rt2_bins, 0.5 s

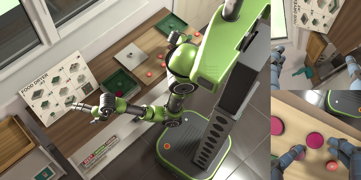R 398 -286 52, 0 1 -100, -36 93 1, 53, tips 0 -36 145, 12 35 146, -12 35 146. L 467 488 320, 78 32 -54, -54 -9 -83, 126, tips 0 75 145, 12 -74 147, -12 -74 147. Camera -195 824 1763, 32 -37 -87, -80 -59 -5

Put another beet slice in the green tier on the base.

0 128 128 123 128 128 128 146 128 128 128 128 128 128 128 128 128 128 128 128 128 128 128 0 128 128 128 128 128 128 128 128 128
